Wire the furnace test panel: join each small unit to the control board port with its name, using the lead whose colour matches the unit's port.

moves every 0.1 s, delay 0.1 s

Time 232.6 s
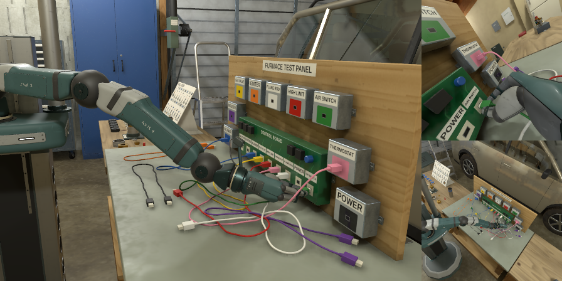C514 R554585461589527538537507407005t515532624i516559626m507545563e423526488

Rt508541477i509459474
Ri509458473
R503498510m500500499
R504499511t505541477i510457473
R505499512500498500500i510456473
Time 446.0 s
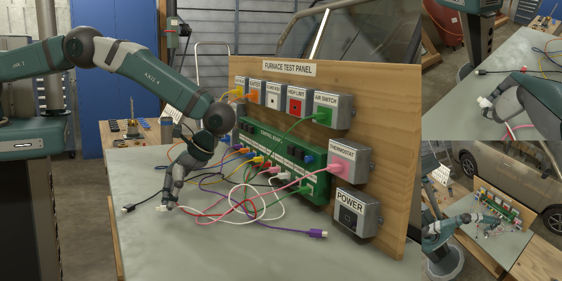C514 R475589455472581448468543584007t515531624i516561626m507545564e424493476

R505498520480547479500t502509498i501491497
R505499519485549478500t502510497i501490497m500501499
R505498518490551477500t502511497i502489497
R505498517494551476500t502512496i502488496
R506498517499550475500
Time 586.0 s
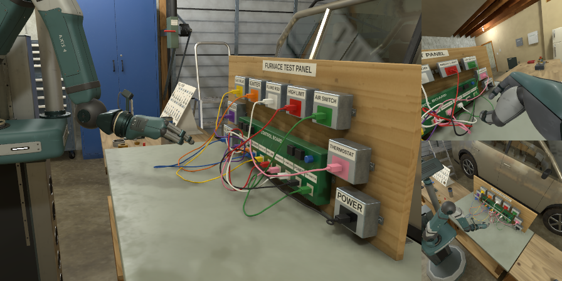C514 R481557479576551541557479421019t515523624i515571626m507543574e396455483

B438500501
B439500501
B442500501
B450500501
R500500499500500500500 B461500501
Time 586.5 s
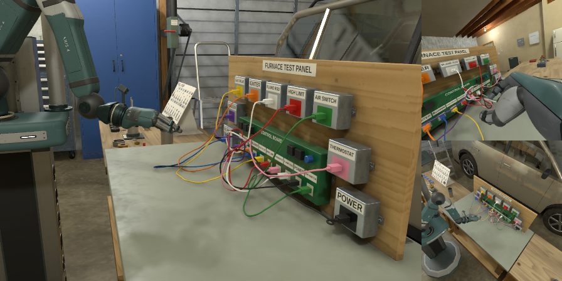C514 R472557509576551541557478421019t515523624i515570626m507543574e387455512

B474500501
B488500500
hold
hold
hold
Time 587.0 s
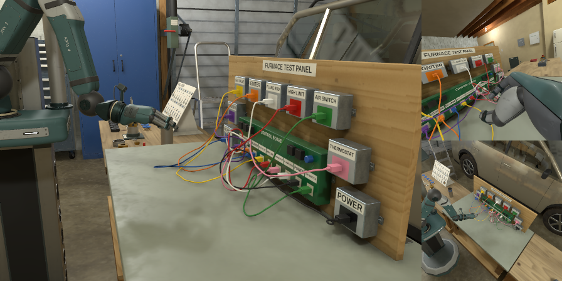C514 R470557514576551541557479421019t515523624i515571626m507543574e385455519

hold
hold
hold
hold
hold
R504501493500501501500t500503500i500496499
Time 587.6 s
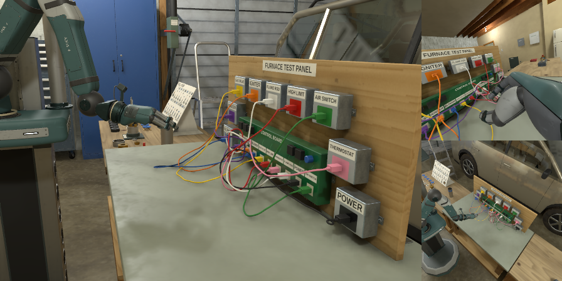C514 R470557515576551541557479421019t515523624i515571626m507543574e385455519

R509503484501503503500t501518496i502482495m500500498
R517506471501505506500t500506499i500493499m500501500
R524509460501507508500t502520494i503481494m500500498
R529511451502508509500t500501500i500500501m500500501
R532511445503509510500t499493502i498508502
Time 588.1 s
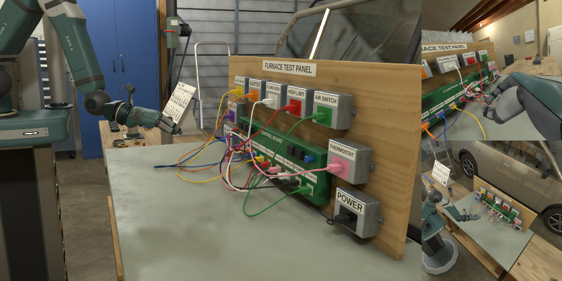C514 R478560502574557536552485416000t516538621i517554622m507543573e387458513

R533512442503509510500
R533512443503508510500
R534514448503506511500t500496501
R536516455504505511500
R538519463506504511500
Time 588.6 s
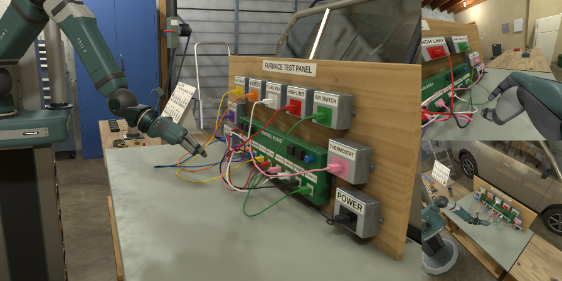C514 R496567475566568531543499409012t515528624i515566625m507543574e395468503

R539521470506503512500
R539521477506502512500
R537518484505501511500
R533515491504500509500
R527511497503499507500
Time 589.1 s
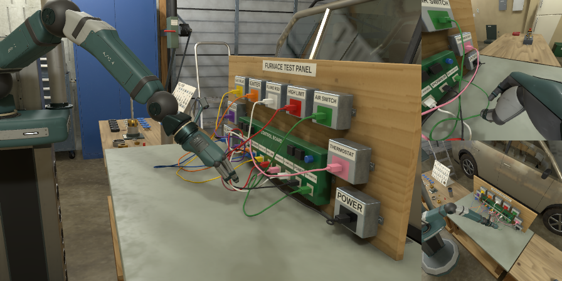C514 R516578463552577536537517409012t515527624i515566625m507543574e408488498

R518507500502499504500
R510503501
R505501501500500501500
R503500500
R502501500500500500500
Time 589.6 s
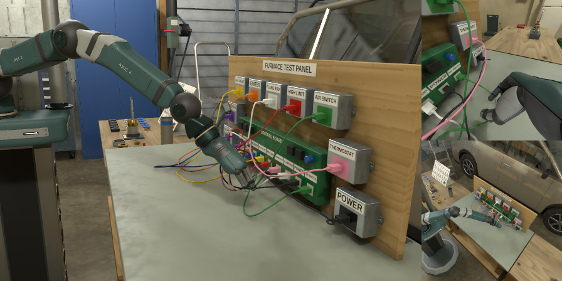C514 R523581464547579539537522410012t515527624i515566625m507543574e411496497

R500501500500500500500
hold
hold
hold
R501501500499502495500
R502503500499503489500
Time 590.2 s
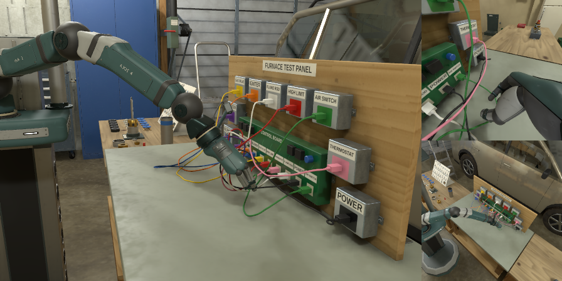C514 R524581464547579539537522410012t515527624i515566625m507543574e411497497

R503505500498505481500
R503506500498506476500
R504507500499506473500
R505507500499505474500
R509506501499503479500
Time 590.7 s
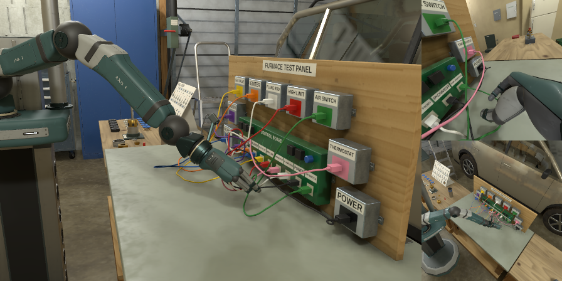C514 R527583463577556531534506406012t515527624i515566625m507543574e412499497

R514504503500501484500
R519503504500500489500
R520502505499499493500
R518499506
R515496507500498498500
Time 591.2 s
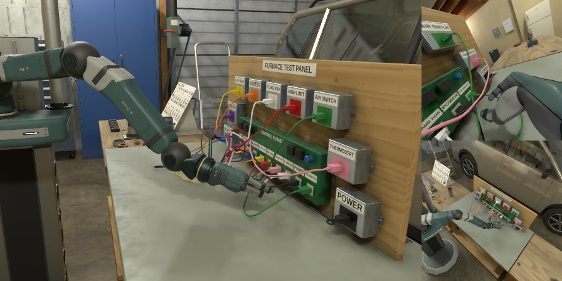C514 R536584465587538531534497406012t515527624i515566625m507543574e416512499

R513495508
R511496509500498499500
R510497510500498500500
R510500510
R510504509500498500500
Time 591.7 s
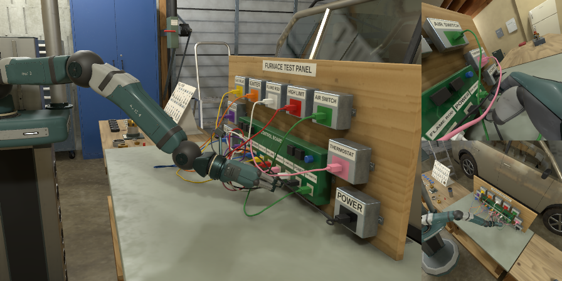C514 R542582470587537533537497407012t515527624i515566625m507543574e417516501

R510506507
R507505503
R504503501
R502502501
hold
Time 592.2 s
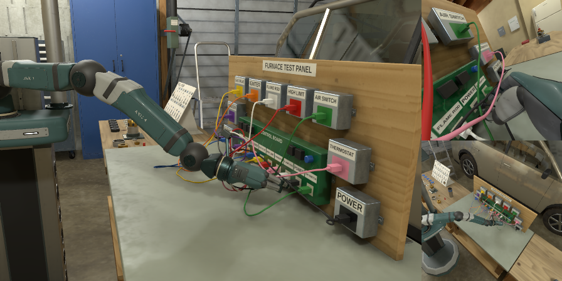C514 R546585473586537535539497408012t515527624i515566625m507543574e418522502

R501500500500500500500
hold
R500501500
hold
hold
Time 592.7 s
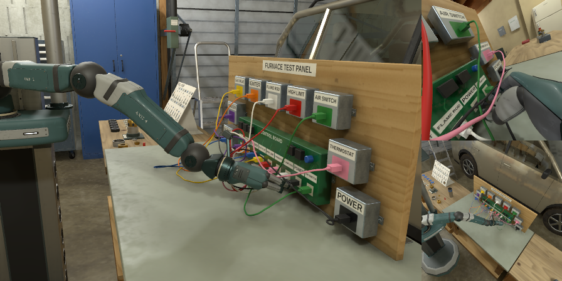C514 R546585473586537535539497408012t515527624i515566625m507543574e418522502

hold
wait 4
Rt500505500i500496500
hold
Rt500505500
Rt500504500i500496500
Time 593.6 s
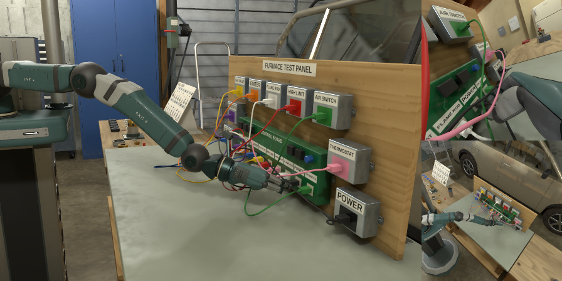C514 R546585473586537535539497408006t515532624i515562625m507543574e418522502

Rt501508498i501492498m500500499
Rt500502500i500498500m499500500
Rt501510497i502491497m500500499
Rt502519492i503482492m500500497
Rt503524489i505477489
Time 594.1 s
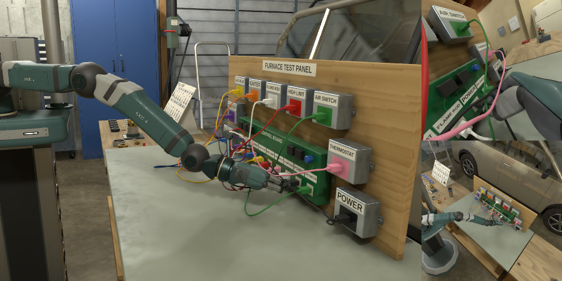C514 R546585473586537535539497408000t516539623i516556624m506543573e418522502

R502499500t502516494i503485494m500500497
R503499501t501508497i502491497m500500497
R503500502t500503499i501496499m500500497
R504500504500499500500t500505498i500494498m500500497
R505500505t500505499i500495499m500500497
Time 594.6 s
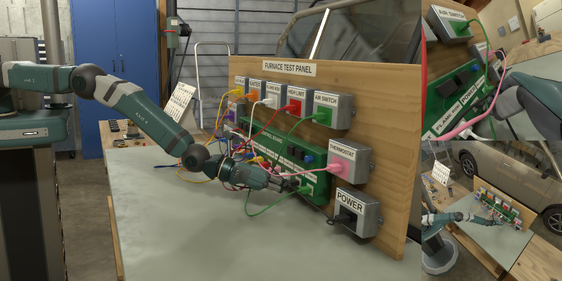C514 R547585473586537535539497408000t516539623i517555624m507544568e418523502

R505500505t500504499m500500497
R506500507m500500497
R507500508t500504499i500497499
R508500510500499500500t500502500i500499500m500501498
R509500510t500501500i500500501m500501500
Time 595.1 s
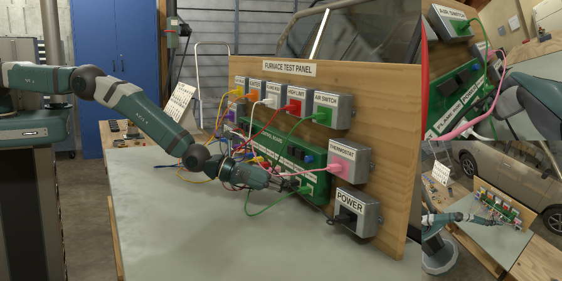C514 R547585473586537535539497408000t515539623i516555624m507544564e418524502

R510500509t500499500i500501500m500500502
R511500510499498500500m500499504
R511501513i500502501m500499504
R512501514t500502500i500500501m500500504
R513502513t501506499i501496500m500500502
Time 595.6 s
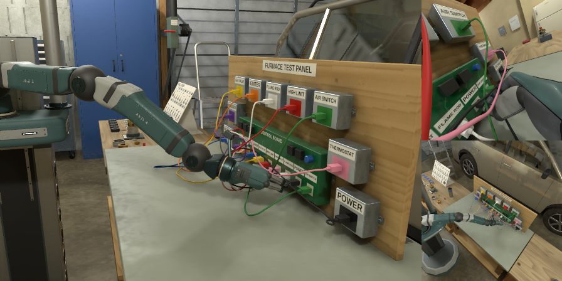C514 R547585473586537535539497408000t515537623i516555624m507543568e418525502

R514502515t501511496i501491497m500501499
R514502518t501510497i501492498m500500497
R515502519500497500500t501507498i501495499
R515502518t501505499i501497500m500500497
R513502515499498500500t500503499i500498500
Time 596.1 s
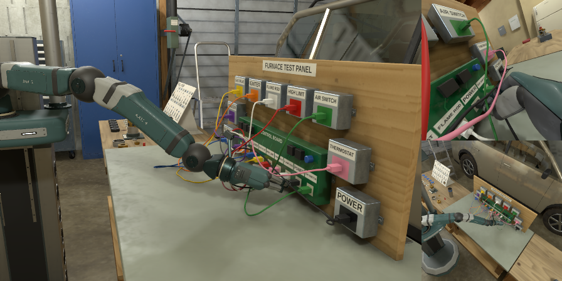C514 R547585473586537536539497408000t515538624i516555624m507544566e418525502

R510501511t500502500i500499501
R507500508500499500500t500501500i500500501m500500501
R504500505t500501500i500501501m499500502
R503500504500500500500m499500503
R503500504t501500500i500501501m500500504
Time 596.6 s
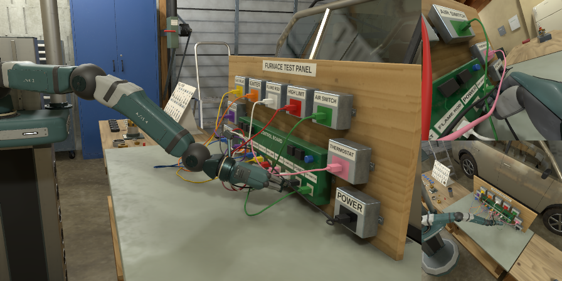C514 R547585473586537535539497408000t515538624i516556624m506544567e418523502

R504500503
R504500503t500499500i500502501m500500503
R503500503i500502501m500500503
hold
hold
